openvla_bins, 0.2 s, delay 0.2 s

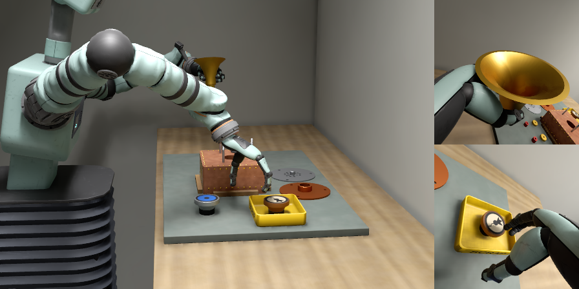R 73 89 1393, 2 97 25, 87 11 -49, 69, tips 12 -2 105, 20 80 105, 5 79 105. L -21 -211 1979, 9 53 -84, -100 3 -8, 28, tips 13 -19 104, 20 -59 105, 6 -60 105. Base. Camera 1363, -1 -97 -25

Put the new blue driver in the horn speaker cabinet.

103 129 132 128 123 127 217 128 128 128 128 128 128 128 128 128 128 128 128 128 128 128 41 128 128 128 128 128 128 128 128 128 128 128 128
